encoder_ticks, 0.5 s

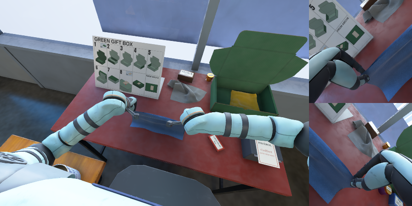R joints 61 32 -84 110 57 -101 128, 401 -32 902, -5 0 -100, 100 1 -5, 0, tips 13 30 106, 14 42 105, 6 37 57. L joints 10 36 -26 121 45 -97 71, 401 216 902, -4 0 -100, -100 0 4, 0, tips 13 -33 103, 14 -47 104, 6 -38 53. Torso joints 344. Base. Head 15 52. Camera 84 20 1465, 56 16 -81, 26 -97 -1
2747,2412,1094,3302,2698,903,3505,0,13,30,106,14,42,105,6,37,57,2164,2460,1754,3430,2557,940,2852,0,13,-33,103,14,-47,104,6,-38,53,344,0,0,2048,2219,2641

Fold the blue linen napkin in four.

2767,2387,1104,3137,2749,1058,3343,0,14,42,102,16,31,101,6,37,54,2257,2428,1744,3261,2627,949,2805,0,13,-35,102,14,-45,103,5,-37,53,344,0,0,2048,2219,2640
